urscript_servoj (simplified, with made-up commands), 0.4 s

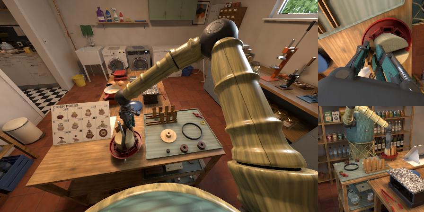R joints 121 8 53 108 -64 -53 25, 626 117 178, 0 1 -100, -82 58 0, 19. Torso joints 665. Base. Head -8 40. Camera 135 -12 743, 76 -11 -64, -14 -99 0
servoj([2.1150, 0.1458, 0.9167, 1.8784, -1.1224, -0.9267, 0.4438])
rq_move(211)
set_torso([0.665])
set_base([0.000, 0.000, 0.0000])
set_head([-0.1392, 0.6984])

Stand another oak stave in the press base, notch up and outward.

servoj([2.1249, 0.1542, 0.9277, 1.8808, -1.1134, -0.9404, 0.4388])
set_base([0.000, 0.000, -0.0002])
set_head([-0.1365, 0.6977])
